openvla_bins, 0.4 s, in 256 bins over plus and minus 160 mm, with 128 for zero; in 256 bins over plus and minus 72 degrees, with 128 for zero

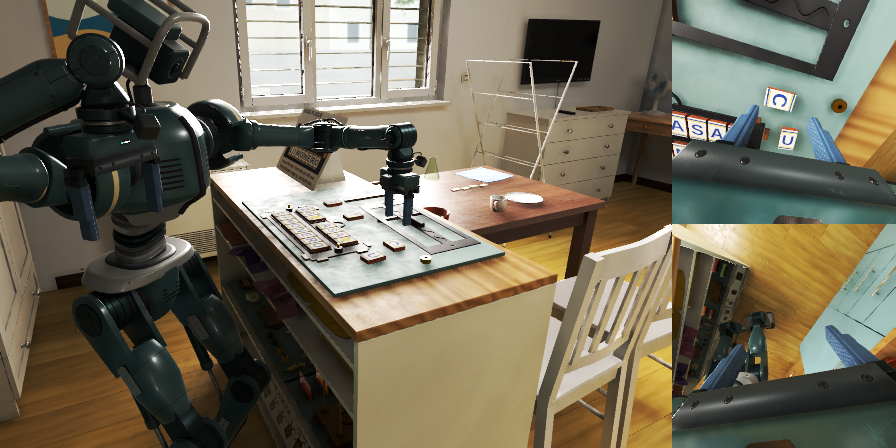R -298 -11 665, 1 94 35, -36 33 -87, 110. L 161 -20 1231, 1 93 36, 48 31 -82, 68. Base. Camera 522, 0 -93 -36

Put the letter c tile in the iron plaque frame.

128 128 128 128 128 128 255 128 128 128 128 128 128 158 117 142 125
